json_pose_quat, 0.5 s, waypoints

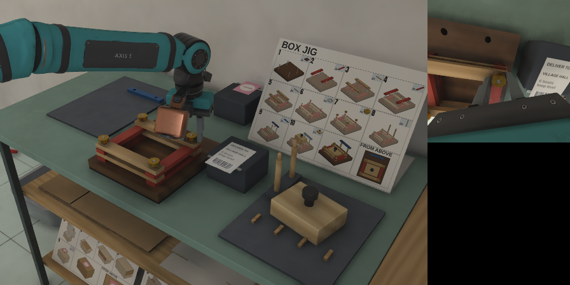R 626 -223 94, 0 0 -100, 24 -97 0, 34. Base. Camera -252 -759 730, 74 40 -54, 47 -88 -1
{"arm": {"position": [0.626, -0.223, 0.094], "rotation": [0.002, 0.993, 0.121, -0.001], "gripper": 0.034}, "base": [0.000, 0.000, 0.000]}

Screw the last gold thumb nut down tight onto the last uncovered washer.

{"arm": {"position": [0.627, -0.224, 0.093], "gripper": 0.000}}
